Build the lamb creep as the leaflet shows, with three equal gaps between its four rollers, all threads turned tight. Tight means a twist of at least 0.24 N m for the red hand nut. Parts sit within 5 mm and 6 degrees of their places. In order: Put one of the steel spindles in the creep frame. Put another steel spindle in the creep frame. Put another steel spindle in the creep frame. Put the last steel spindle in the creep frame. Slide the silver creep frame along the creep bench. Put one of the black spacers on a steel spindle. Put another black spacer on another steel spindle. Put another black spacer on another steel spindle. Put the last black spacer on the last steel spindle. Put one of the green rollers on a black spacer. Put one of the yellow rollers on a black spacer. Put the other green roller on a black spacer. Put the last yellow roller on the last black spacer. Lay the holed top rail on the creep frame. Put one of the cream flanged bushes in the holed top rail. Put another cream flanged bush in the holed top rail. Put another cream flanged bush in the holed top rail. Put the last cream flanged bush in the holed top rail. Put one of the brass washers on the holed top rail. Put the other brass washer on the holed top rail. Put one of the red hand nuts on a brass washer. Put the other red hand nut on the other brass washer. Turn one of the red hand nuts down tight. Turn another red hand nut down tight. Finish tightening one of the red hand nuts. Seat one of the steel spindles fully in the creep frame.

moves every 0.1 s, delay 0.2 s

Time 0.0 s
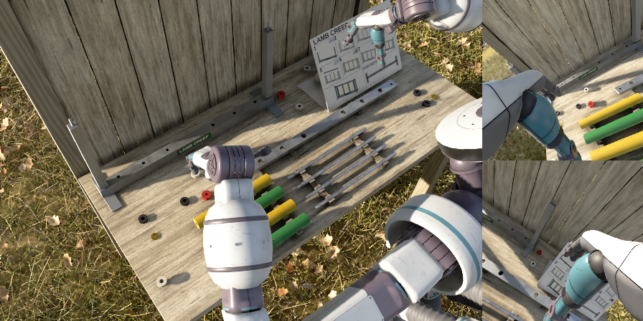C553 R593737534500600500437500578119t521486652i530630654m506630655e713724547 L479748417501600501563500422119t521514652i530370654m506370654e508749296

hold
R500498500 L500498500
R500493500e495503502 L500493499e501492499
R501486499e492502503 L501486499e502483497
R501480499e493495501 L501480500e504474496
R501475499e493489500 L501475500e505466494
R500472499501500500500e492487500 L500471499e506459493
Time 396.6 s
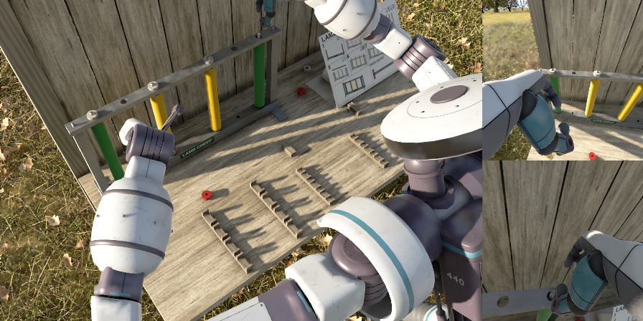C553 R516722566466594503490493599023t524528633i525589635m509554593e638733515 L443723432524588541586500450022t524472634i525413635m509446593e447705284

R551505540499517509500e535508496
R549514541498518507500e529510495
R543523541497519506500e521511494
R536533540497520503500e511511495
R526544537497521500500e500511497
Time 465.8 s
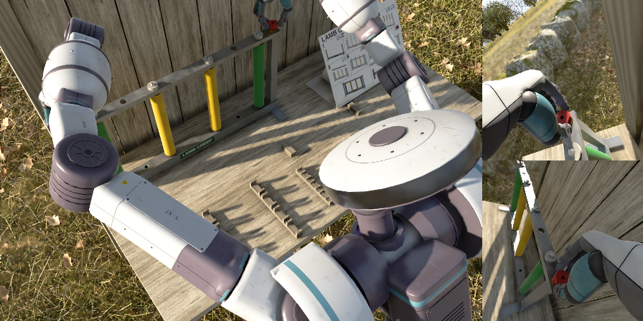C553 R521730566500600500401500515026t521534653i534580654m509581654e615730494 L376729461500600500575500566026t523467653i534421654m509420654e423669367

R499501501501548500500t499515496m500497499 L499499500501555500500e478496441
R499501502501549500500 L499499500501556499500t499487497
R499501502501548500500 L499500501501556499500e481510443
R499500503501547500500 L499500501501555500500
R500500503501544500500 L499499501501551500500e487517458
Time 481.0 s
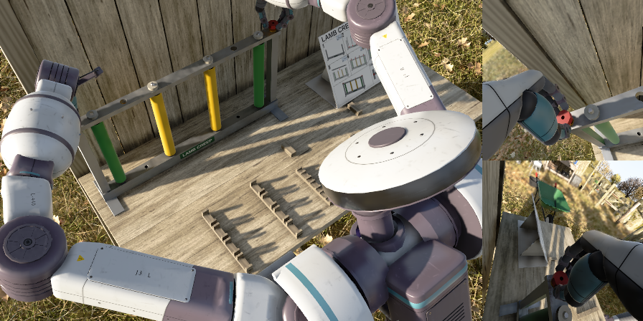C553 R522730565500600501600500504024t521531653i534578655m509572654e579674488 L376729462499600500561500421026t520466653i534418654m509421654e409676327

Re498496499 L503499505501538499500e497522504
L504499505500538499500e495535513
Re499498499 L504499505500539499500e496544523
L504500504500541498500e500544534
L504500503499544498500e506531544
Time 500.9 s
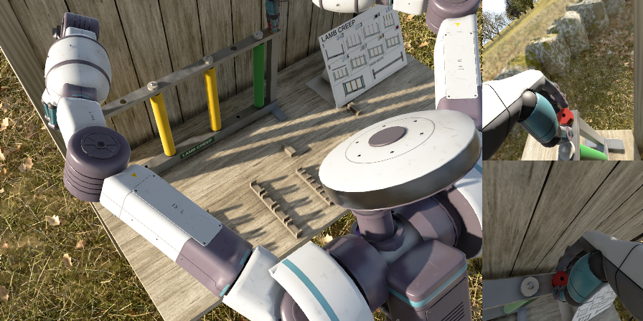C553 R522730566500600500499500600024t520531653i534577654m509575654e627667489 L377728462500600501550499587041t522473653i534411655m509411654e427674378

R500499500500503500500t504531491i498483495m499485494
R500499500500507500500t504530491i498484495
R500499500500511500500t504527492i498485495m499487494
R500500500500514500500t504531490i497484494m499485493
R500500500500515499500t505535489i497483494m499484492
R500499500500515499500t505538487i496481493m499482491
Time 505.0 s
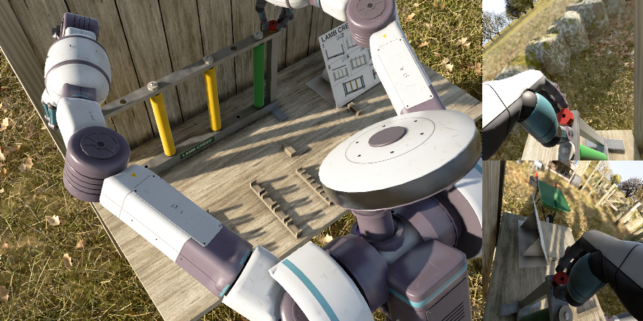C553 R522730565500600501600500504023t520531653i533576655m507574654e579674488 L377729462500600501551499586035t522470653i534415655m509414654e428673378

L500500499500508500500t500496500i500502499m500504500
L500500500500513500500t499500500m500504500
L499500500500521500500t500501500m500504500
L499500501500531500500i500499500m500504500
L499499501500542500500t500501500m500504500
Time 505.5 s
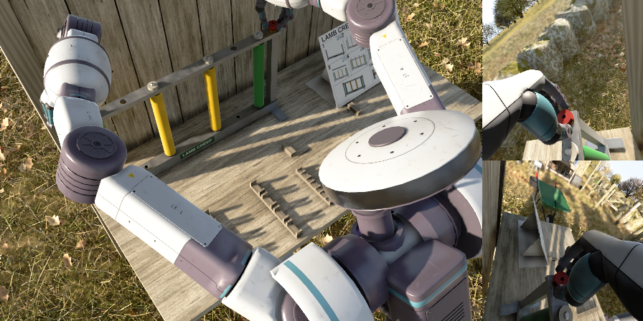C553 R522730565500600501600500505023t520531653i533576655m507574654e579674488 L376729461500600500570500571030t521468653i534417654m509419654e426669372

L499500501501550500500t500497500i500501500m500501500
L499500502501555500500t500491498i499504499m500503498e477497440
L500500502501556500500t501486497i499506499m500505498
L500499502501555499500t501486497i499506499m500506498
L500500502501554499500t502486497e483516449
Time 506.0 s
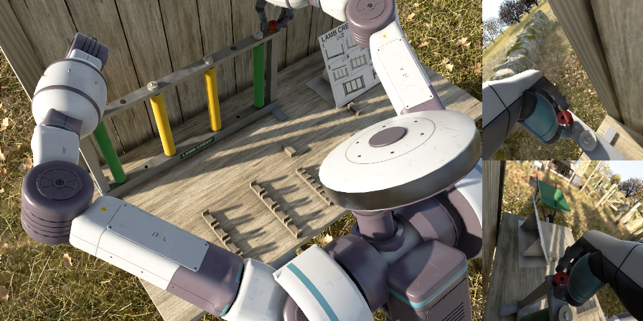C553 R522730565500600501600500505023t520531653i533576655m507574654e579674488 L376729461499600499599501487027t520466653i533418654m509420654e415667346

L500499503502550499500i500506499m500507497
L501499503502546499500
L501499503501542499500t503486497e492519479
L501499503501539499500
L502499503501538499500
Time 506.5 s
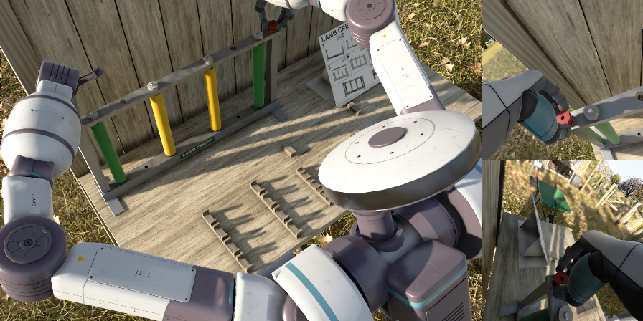C553 R522730565500600501600500504023t520531653i533577655m507574654e579674488 L376729462499600499561500421026t520466653i534419654m509421654e409676327

L502499504501538499500
L502499504500538499500e495534514
R501499502e499500500 L503499503500539498500e497542523
Re499498499 L503500503500541498500e500543533
L503500502500544498500i499503499m500504499
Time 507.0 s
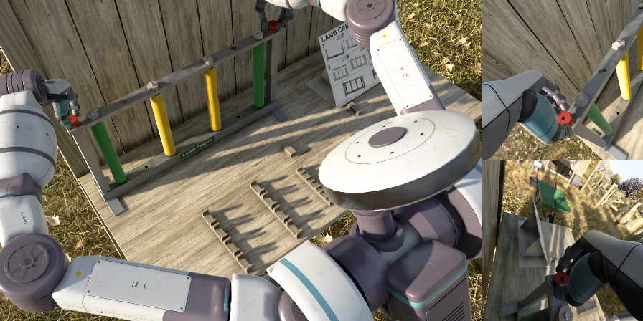C553 R522730565500600501600500504023t520531653i533577655m507574654e579674488 L376729462499600500497500400026t521467654i534420654m509422654e406691330

L504500502499546499500
L504500503498548499500
L504500503498547499500
L505500502499532499500
hold
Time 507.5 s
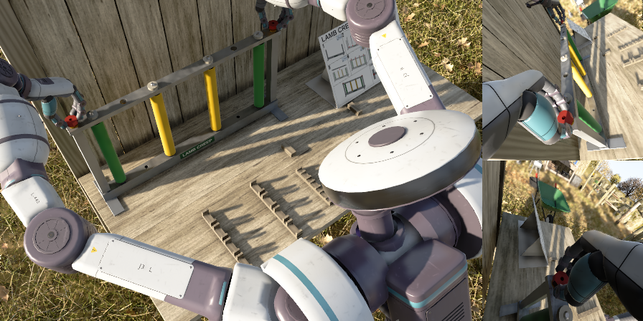C553 R522730565500600501600500504023t520531653i533577655m507574654e579674488 L376728462499600502426501433026t523467654i534419654m509422654e412698357

Lt499484496
Rt505538487i497479492 L504500501498501499500
L504500502
hold
hold
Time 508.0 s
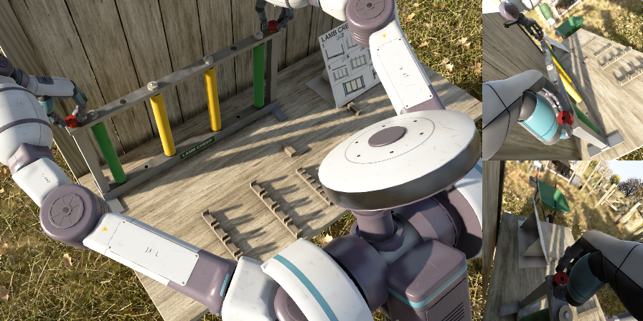C553 R522730565500600501600500504023t520531653i533577655m507574654e579674488 L376728462500600502418501443026t522467654i534419654m509422654e415697363

R500499502t504531490i498483494m500486493 L503500501t500487497i499503499m500503499
R500499502500499500500t501512498i499493498m500495498 L503500501499499500500t500495499i500501500m500501500
R499499502500498500500t500499500i500501500m499500500 L503500500499498500500t500501500i500499500m500499500
R499500502500496501500m500501500 L502500500499496499500
R499500501500490501500 L501501500499490499500i500499500m500499500
R499500501500483500500t500499500i500500499 L501501500499482499500t501500500i500498500m500499500
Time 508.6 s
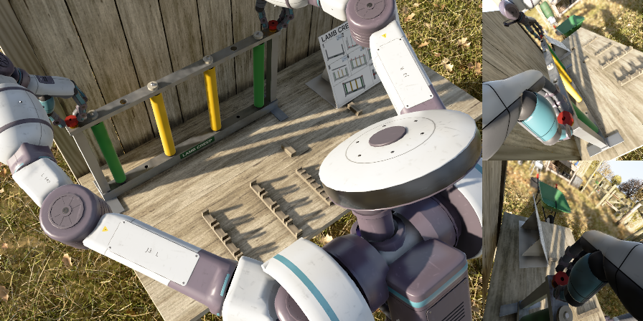C553 R522730566500600501600500507027t520530653i533579655m507576655e579673488 L376728463499600502420500440030t522470654i534419654m509421654e414698361

R499500500500480500500t501498499i500502499m500501499 L501500499500468500500t501501500i500497500m500497500e482504450
R500500500500480500500t501495499i500507499m500507499 L501500498500457500500t501505499i500493500m500492500e481498438
R500499500500481500500t501494500i500511500m501513499 L501500497501454499500t501503499i500495500m500492500
R500499500500482500500t501498500i500509500m502514499e521490500 L502500499501455499500t500501499e489492451
R500500500500483501500t501501500i500503500m502507500 L502501500501457499500t499499500
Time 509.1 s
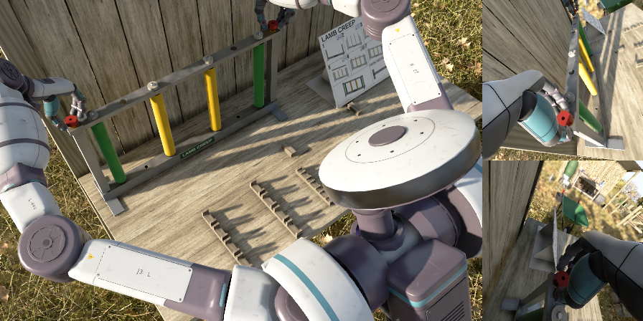C553 R521730566500600501592499538039t520525653i533586654m507583654e589669489 L376728462499600500465499406040t522474653i534413654m509414654e407698339

R501501501500484501500t501503500i500499500m501500500 L502500501501459500500
R501501501500484500500m500497501 L501501501501460500500t499499500e499486480
R500500500500484500500 L501500500501460500500
R500500500500484501500 L501500500501460500500
R501500500500484501500e520495500 L500501500500459500500e504479506
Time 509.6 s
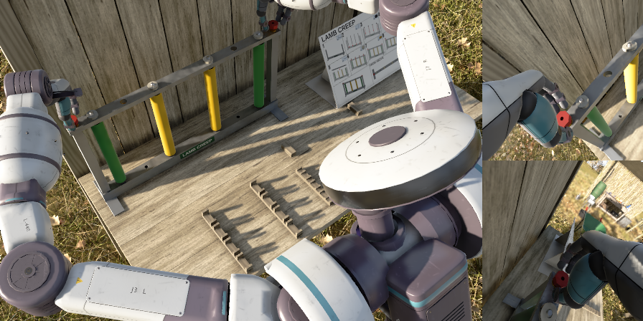C553 R521730566500600501577499564041t521527653i533588654m509588654e599666489 L377729462500600500537500407040t521473653i534412654m509412654e406691326

R501500500500483500500 L501501501500456500500
R500500500500482500500 L501500501499453501500e507481527
R500501501500481501500 L500501500499449501500
R500500501500480501500 L500500501499447501500e513483546
R501501500500479500500e525500499 L500500501499447501500
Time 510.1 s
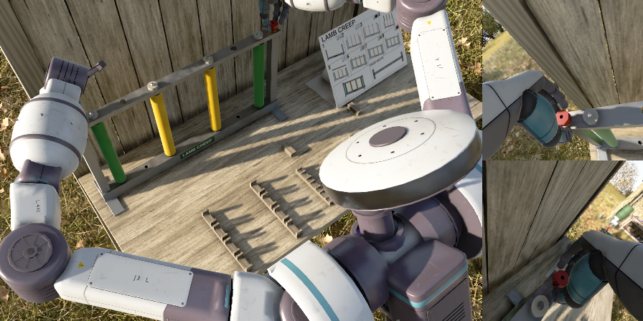C553 R521730566500600501553499585041t522527653i533588654m509588655e610665489 L377729462501600501592500462040t521473653i534412654m509412654e408683335

R501500500500479500500 L500499501498447501500
R500497500500479501500 L500498501498446500500
R501502500499480501500 L501503500498446500500e526495562
R500501501499480501500 L501503501497446500500e536479562
R500500501500480501500 L501499501498449501500e539476560
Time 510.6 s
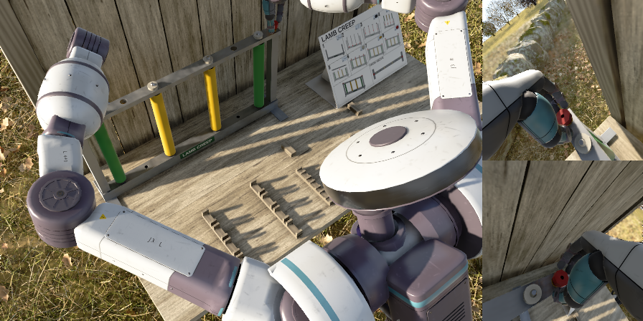C553 R521730566500600501515499599041t522527653i533588654m509588655e622666489 L377730462501600502580498560040t521473653i534412654m509412654e417679362

R501500500500487501500 L501496500498465501500e530486542
R501500499500495501500
R499500498 L499499498499496500500
R498498499500500500500
hold
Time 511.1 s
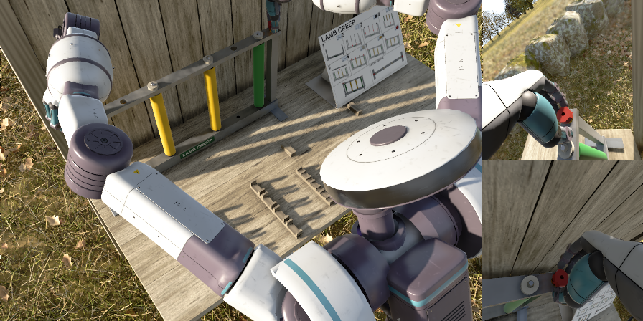C553 R522730566499600501499499600041t522527653i533588654m509588655e628668489 L377729462500600501550499587041t521473653i534412654m509412654e428673378

hold
hold
L501499500
R501500500
hold
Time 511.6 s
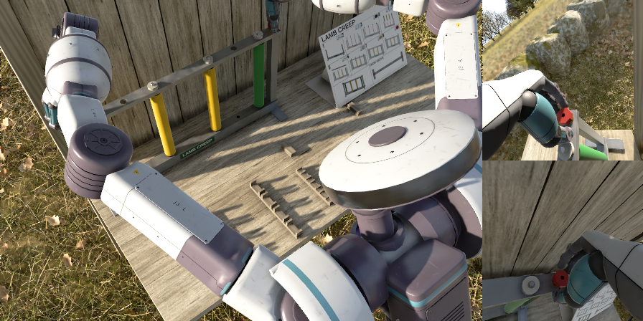C553 R522730566500600500499500600041t522527653i533588654m509588655e628668489 L377729462500600501549499587040t521473653i534412654m509412654e428673379

hold
R500501501
hold
Rt500502500i500497500m500497500
R500499501t500504500i500496500m500495500
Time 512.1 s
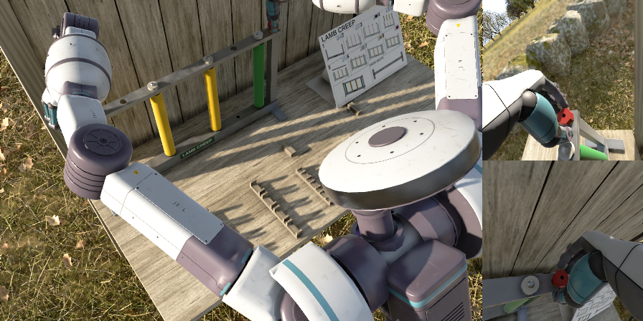C553 R522730566500600500499500600041t522527653i533588654m509588655e628668489 L377729462500600501549499587040t521473653i534412654m509412654e428673379

Ri500496500m500495500
R500500502t500499500i500496500m500495500
Ri500496500m500495500
Ri500496500m500495500
Ri500495500m500495500
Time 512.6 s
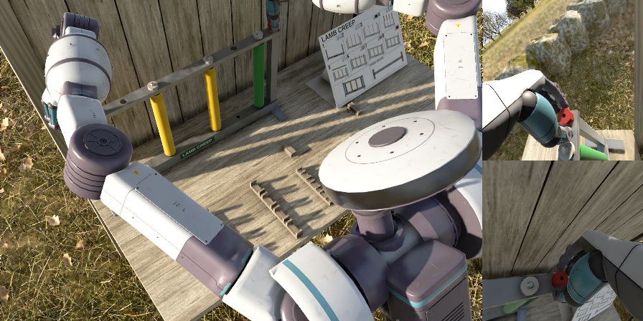C553 R522730567500600500499500600033t521527653i533582654m509580655e627668489 L377729462500600501549499587040t521473653i534412654m509412654e428673379

Ri500495500m500495500
Ri500495500m500495500
Ri501500500m500498500
Rt501514498i499495498m500495497
R500500500500501500500t502528493i498489496m499489494
R500500500500503500500t503531491i498486495m499487493
R500500500500506500500t502526493i498489496m499489495
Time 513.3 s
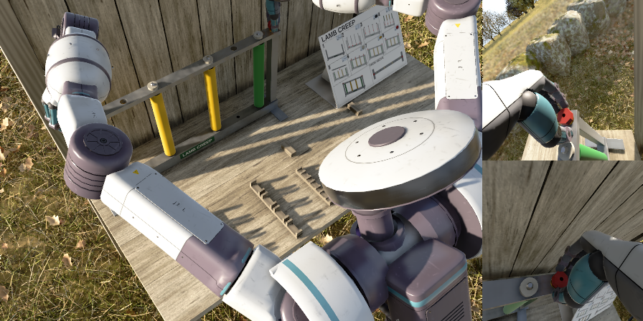C553 R522730567500600500499500600026t521529653i534577654m509575654e627668489 L377729462500600501549499587040t521473653i534412654m509412654e428673379

R500499501500511500500t503530491i498485495m500486494e490493499
R500499501500514500500
R500499501500515499500t503528492i498487496m499487495
R500500501500514499500t504532490i497485495m498485493
R500500501500514500500t505536488i497484494m498483492
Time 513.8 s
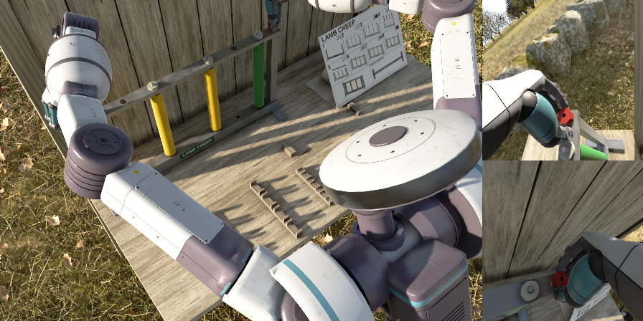C553 R522730567499600500515500599025t521530653i534576654m510575654e622666489 L377728462500600501549499587040t521473653i534412654m509412654e428673379

R500499501501515500500t505537488i497483494
R500499501501515500500e483494499
R500499501500515499500
R500499501500515499500
R500500501500515499500
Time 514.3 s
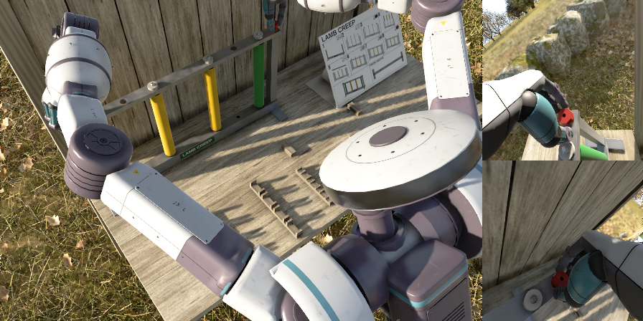C553 R522730566499600501542500591024t520530653i534576654m508573654e614665489 L377728462500600501549499587040t521473653i534412654m509412654e428673379

R500500501500515500500
R500499502500515500500
R500499502500515500500
R500500502500515499500t506538488
R500500502500515499500e481499498
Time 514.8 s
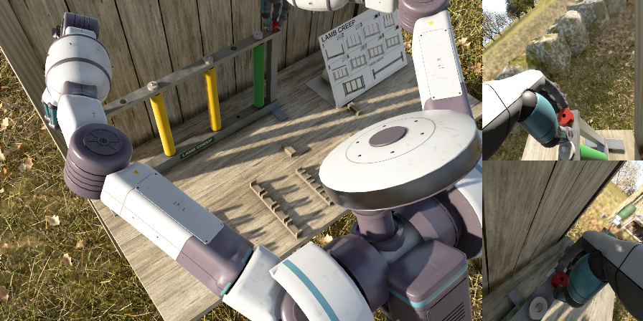C553 R522730566499600500562500578024t520530653i534576654m508573654e606666490 L377728462500600501549499587040t521473653i534412654m509412654e428673379

R500499502501512499500
hold
R500500502500502500500
hold
hold
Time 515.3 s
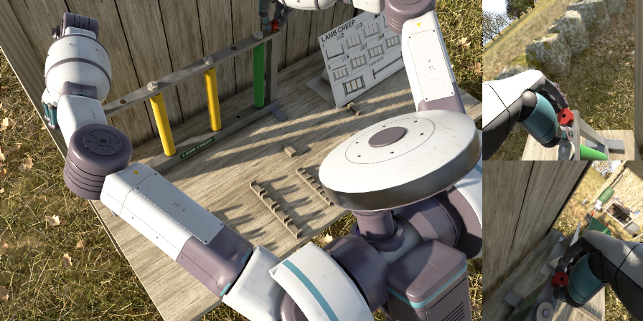C553 R522730566500600501576500565024t520530653i534576654m508574654e601666489 L377729462500600501549499587040t521473653i534412654m509412654e428673379

R500500502500502500500t507538487
R500500502500505500500
R500500502501509500500
R500500502501513500500
R500500502500514499500
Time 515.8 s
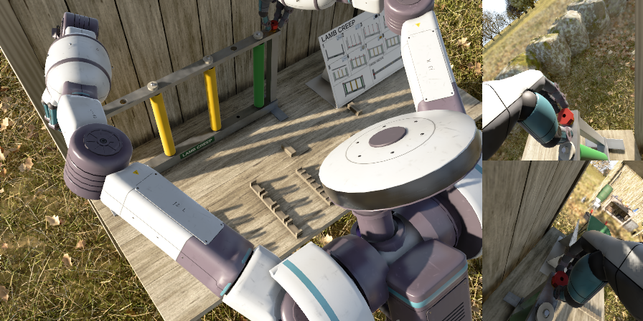C553 R522730566499600501580500560024t520530653i534576654m508574654e599666489 L377728462500600501549499587040t521473653i534412654m509412654e428673379

R500500503500515499500
R500500503500515500500
R501499503500515500500
R501500502500515500500e481502498
R501500503500515500500
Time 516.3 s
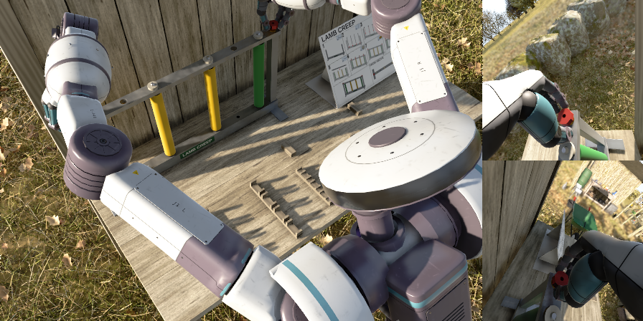C553 R522730566499600501592500540024t520530653i534576654m508574654e591669489 L377728462500600501549499587040t521473653i534412654m509412654e428673379

R501499503500515499500
R501499503500515499500
R501500503501515500500t508538487i497482493
R501500503501514500500
R501499503500509500500
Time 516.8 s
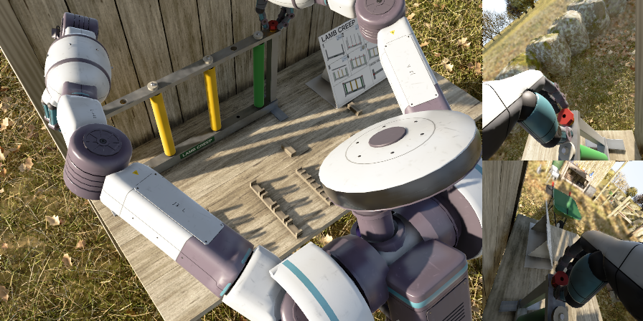C553 R522730565500600500599500515024t519530653i534576654m508574654e582672488 L377729462500600501549499587040t521473653i534412654m509412654e428673379

hold
hold
hold
L500500500500501500500t500499500m500501500
Lt500495500i500504500m500504500
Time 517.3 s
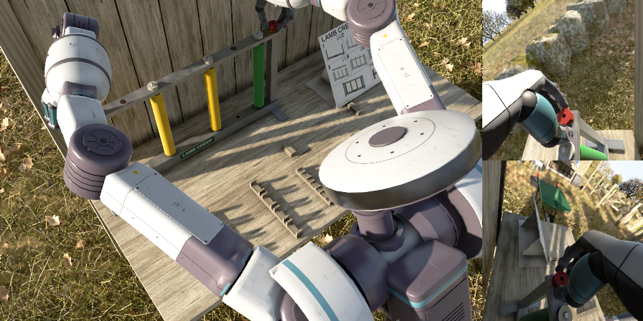C553 R522730565500600500600500505024t520530653i534576654m508574654e579674488 L377728462500600501549499587040t521473653i534412654m509412654e428673379

L499500500500502500500
L499500500500503500500t500496500i500504500m500504500
L499500499500507500500t500496500i500504500m500504500
L499501500500513500500i500504500m500504500
L499500501500522500500t500501500i500504500m500504500
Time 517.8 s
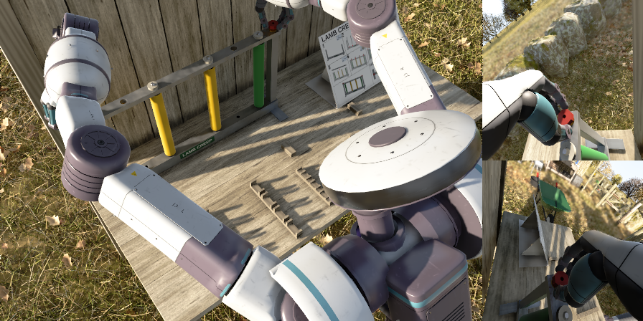C553 R522730565500600500600500505024t520530653i534576654m508574654e579674488 L376728461500600501556499583030t522468653i534417654m509418654e427672376

L499500501500531500500i500499500m500504500e487486468
Rt509538487m500484493 L499500501500542500500t500499500i500501500m500499500
L500500501501550500500t500493499i499503499m500501499
L500501502501554500500t501488497i499506498m500504498e477498441
L500501502501556500500t501486497i499508498m500507498
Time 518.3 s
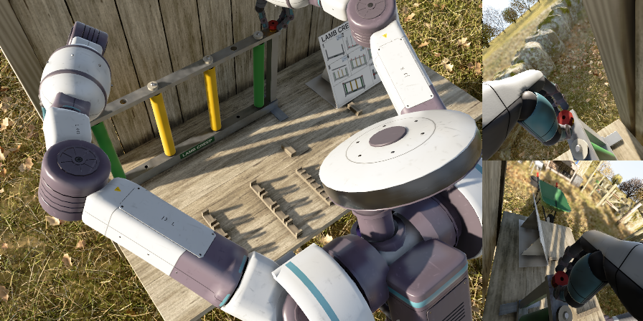C553 R522730565500600500600500505024t521530653i534576654m508574654e579674488 L376729461500600499593500537029t522467653i534417655m509420654e420667358

L500500503501556500500e481508443
L500500503501555499500
L501500503501550499500e487516459
L501500503502546499500
L502500503502542499500
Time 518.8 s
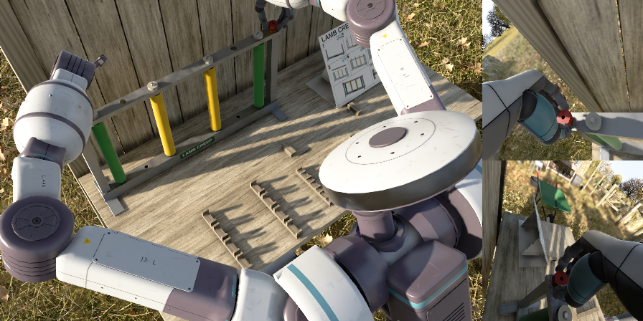C553 R522730565500600500600500505024t521530653i534576654m508574655e579674488 L376729461499600499583500444026t520466653i534418654m509420654e411671332

L502500503501540499500
L502500504500538499500e495519497
R502500504 L502500504500537499500t504487497e496521503
L503500504500538499500e495535511
Re500501500 L503500503500539498500e496544521
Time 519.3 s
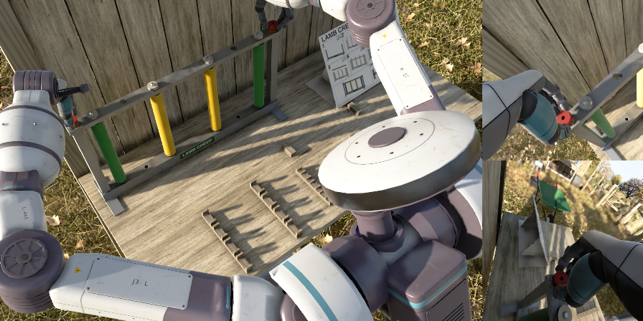C553 R522730565500600500600500505024t521530653i534576654m508574655e579674488 L376729462499600500519500402026t520467653i534420654m509421654e408682326

L503500503500542498500e500541532
L504500503499545499500
L505501503499547499500
L505500502499548499500
L505500502499546499500
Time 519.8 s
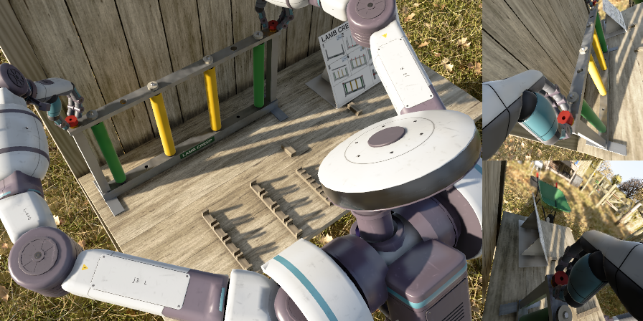C553 R522730565500600501600500505024t522530653i534576654m508574655e580674488 L376728462499600502451501413026t522467653i534420654m509422654e408698343

L505500502498531499500
L505500502498514499500
L505500501498503500500t502485496i499503499m500503498
hold
L504500501
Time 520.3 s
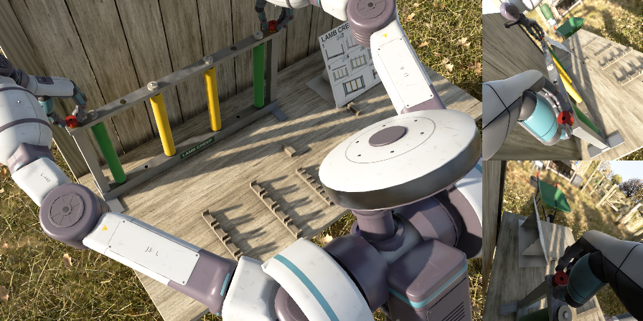C553 R522730565500600500600500505024t521530653i534576654m508574655e580674488 L376728462499600503418501443026t521468653i534420654m509422654e415697362

Rt506530491i497484494m500487494 Lt502488498m500503499
Rt502512498i499494498m500495498 Lt501495500i500501500m500501500
R501500504501499500500t500499500i500501500m500501500 L503500501t500501500i500499500m500500501
R500500504501498500500 L502500501499499499500m500499500
R500500504500497500500i500501500 L501501501499497499500i500499500m500499500
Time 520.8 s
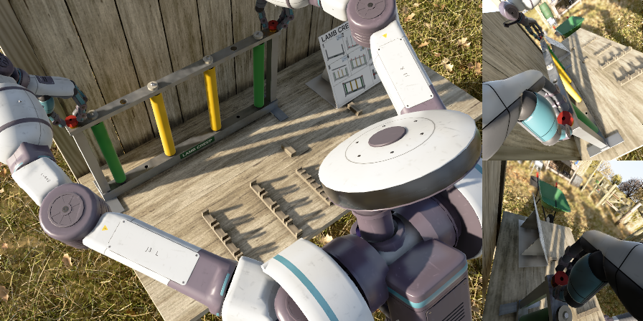C553 R522730565500600501600500506027t521529653i534577654m508575655e580674488 L376728462499600502418500442028t521469654i534420654m509422654e415697362

R499500502500491500500t501500500i500501500m500500499 L500501500499490500500t500499499i500498500m500498499
R499500501500484500500t501499499i500503500m500502499 L500501499499482500500t500500499i500497500m500497500e488502469
R500500499500481500500t501496499i500507500m500507499 L501500498500470500500t500503500i500494500m500492500
R500499499500481500500t501495500i500509500m501513499 L501499498500459499500t501503500e482501442
R500499499500481501500t500498501e522489501 L501499498501455499500m500494500
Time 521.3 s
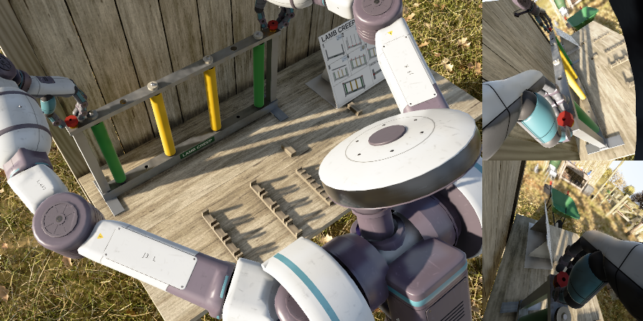C553 R522731566500600501596499528036t521525652i534582654m508581654e585671489 L376729463499600500441499419037t520473653i534415654m509416654e410697351

R500499500500482501500t500501500i500504500m501506500 L501500499501456500500t501500500
R501499501500484501500t500504500m501500500 L501500500501458500500t500499500i500499500
R501501501500485500500m500499501 L501500500501459500500e497489468
R500501501500485500500 L501501500501460500500t500499500
R500500500500484501500 L501500500501460500500
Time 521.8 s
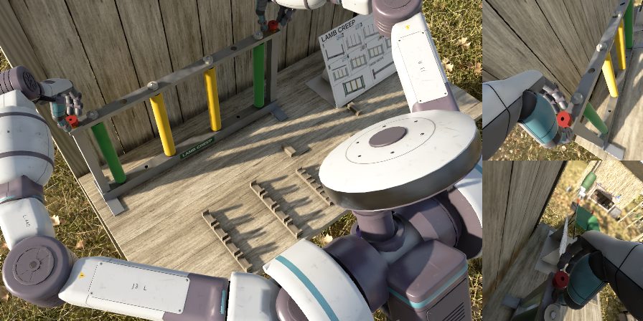C553 R522730566500600501583500556041t522527653i534588654m509589654e595667489 L377729462500600500514500401041t521473653i534412654m509412654e406694329

R501501499500484501500 L501502500500460500500
R500499500500484500500 L500500500500459501500
R500500500500483500500 L500500501500457501500
R500501501500482500500e520497499 L500501501500453501500e506487524
R500500500500481501500 L500501501499450501500
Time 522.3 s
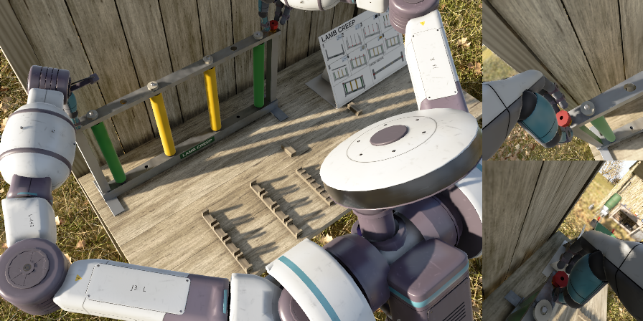C553 R522730566500600500562499578041t522527653i534588654m509589655e605666490 L377729462501600501577500436040t521473653i534412654m509412654e407689328

R501500500500480501500 L501500500499448501500e511485543
R501499501500480501500 L500498501499447501500
R501500501500480501500 L500498501498447501500
R500500500500479501500e524502499 L500500501498447500500e521495559
R500501500500479501500 L500502501498446500500e527484560
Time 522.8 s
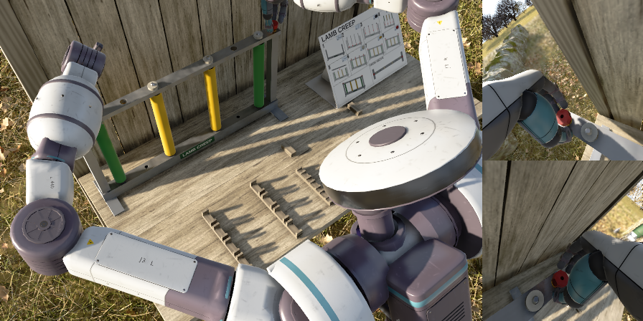C553 R522730566500600501534499594041t522527653i534588654m509589655e617666490 L377729462501600502599499513040t521473653i534412654m509412654e412684349

R500500500500480500500 L501501500497446500500e534475561
R501499500500480501500 L501498500497447501500e540473561
R501499500500485501500 L501496500498462501500e532481545
L501497500499482501500e516493523
L499497499499495501500
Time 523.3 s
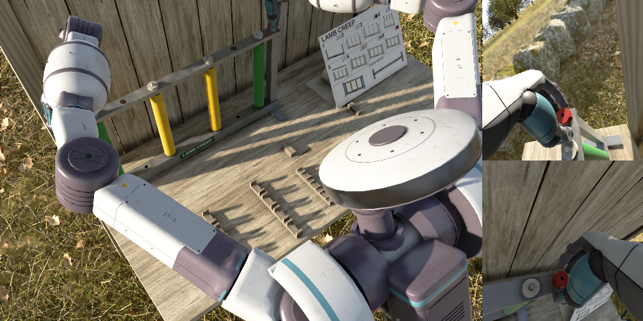C553 R522730566500600501500499600041t522527653i534588654m509589655e627667489 L377729462501600501553498585040t521473653i534412654m509412654e426674377

Li500501500
hold
hold
R501502502t500501500i500498500m500497499
R500501502t500504500i500496500m500494499
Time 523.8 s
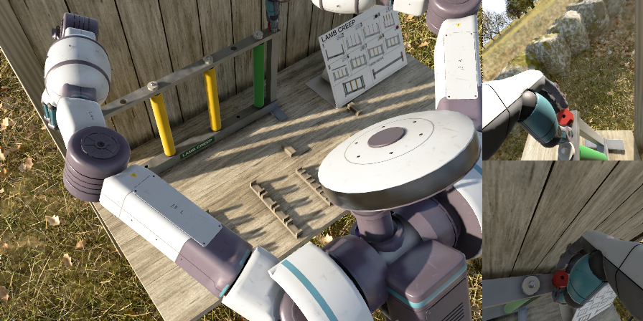C553 R522730566500600501499499600041t522527653i534588654m509589655e628668489 L377729462500600501550499587040t521473653i534412654m509412654e428674378

R500500502i500496500m500495500
Rt499499500i500496500m500496500
R500500501t500499500i500496500m500496500
Ri500496500m500495500
Ri500495500
